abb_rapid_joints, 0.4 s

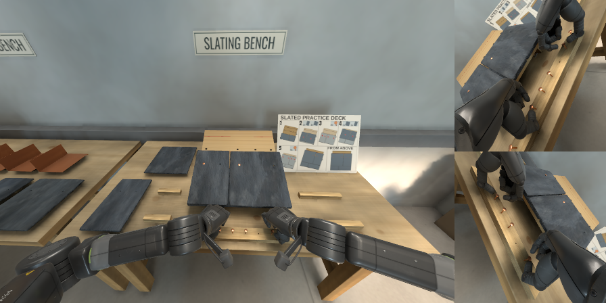R joints 62 55 -76 132 31 -64 47, 424 -135 809, 16 -4 -99, 83 54 11, 10, tips 17 29 107, 18 65 108, 7 43 74, -10 41 66, -21 39 60. L joints 55 36 -70 129 23 -81 48, 421 50 810, 16 4 -99, -85 52 -12, 11, tips 18 -29 106, 17 -66 107, 7 -44 74, -10 -40 66, -21 -39 59. Torso joints 225. Base. Head 3 28. Camera 138 4 1330, 83 5 -56, 5 -100 -1
T_ROB_R: MoveAbsJ [61.9,55.3,-75.8,131.9,30.8,-64.2,46.6], vmax, fine, tool0;
T_ROB_R: g_MoveTo 10.5;
T_ROB_R: Set_thumb [17.3,28.8,106.6];
T_ROB_R: Set_index [17.6,65.1,107.8];
T_ROB_R: Set_middle [6.6,43.4,73.7];
T_ROB_R: Set_ring [-9.6,40.7,65.6];
T_ROB_R: Set_little [-21.4,39.2,59.8];
T_ROB_L: MoveAbsJ [55.3,36.0,-69.7,128.7,23.2,-80.6,47.7], vmax, fine, tool0;
T_ROB_L: g_MoveTo 10.6;
T_ROB_L: Set_thumb [17.6,-28.9,106.2];
T_ROB_L: Set_index [17.4,-65.5,107.4];
T_ROB_L: Set_middle [6.5,-43.5,73.8];
T_ROB_L: Set_ring [-9.5,-40.1,66.4];
T_ROB_L: Set_little [-21.1,-39.1,59.5];
Set_torso [224.9];
Set_base [0.0,0.0,0.0];
Set_head [2.9,28.0];

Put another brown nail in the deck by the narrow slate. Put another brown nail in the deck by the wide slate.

T_ROB_R: MoveAbsJ [60.8,55.2,-76.1,131.3,29.5,-63.3,46.7], vmax, fine, tool0;
T_ROB_R: g_MoveTo 10.7;
T_ROB_R: Set_thumb [17.3,29.0,106.6];
T_ROB_R: Set_index [17.5,64.8,107.2];
T_ROB_R: Set_middle [6.6,43.4,73.1];
T_ROB_R: Set_ring [-9.6,40.5,64.8];
T_ROB_R: Set_little [-20.9,39.3,60.2];
T_ROB_L: MoveAbsJ [54.1,36.2,-70.3,128.2,21.7,-79.4,47.8], vmax, fine, tool0;
T_ROB_L: g_MoveTo 10.4;
T_ROB_L: Set_thumb [17.5,-28.7,106.2];
T_ROB_L: Set_index [17.2,-65.5,107.3];
T_ROB_L: Set_middle [6.5,-43.5,73.9];
T_ROB_L: Set_ring [-9.6,-40.6,66.0];
T_ROB_L: Set_little [-20.9,-39.1,59.4];
Set_base [0.0,-0.1,0.0];
